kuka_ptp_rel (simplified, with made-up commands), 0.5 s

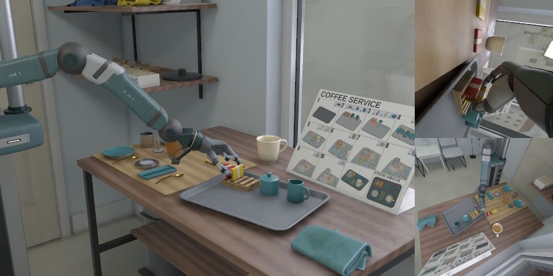R joints -61 69 68 -21 -64, 471 685 54, 77 26 -58, -29 96 5, 33, tips 16 12 124, 15 75 125, 6 44 63. Torso joints 623. Base. Camera 1595 -168 586, -80 53 -29, 56 83 -2

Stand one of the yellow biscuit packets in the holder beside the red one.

PTP_REL {A1 -0.01, A2 1.48, A3 -1.03, A4 -0.45, A5 0.00}
GRIP(19.0)
SET_thumb({thumb_x -0.8, thumb_y -7.6, thumb_z 1.0})
SET_index({index_x -1.5, index_y 7.0, index_z 1.6})
